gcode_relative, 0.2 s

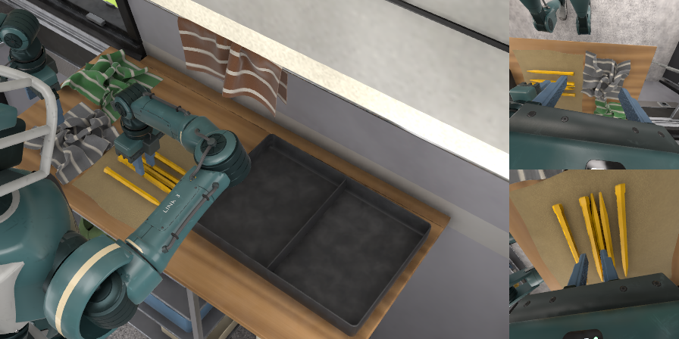R 410 50 53, 0 0 -100, 100 -1 0, 24. L 314 224 219, 0 0 -100, 17 99 0, 95. Base. Camera -255 -763 1290, 51 38 -78, 60 -80 0

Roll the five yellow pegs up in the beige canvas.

T1 G91 G1 X-4.6 Y-4.3 Z5.7
T2 G91 G1 X-1.0 Y-4.7 Z-13.2 A0.1 B0.0 C-5.7 S89.0
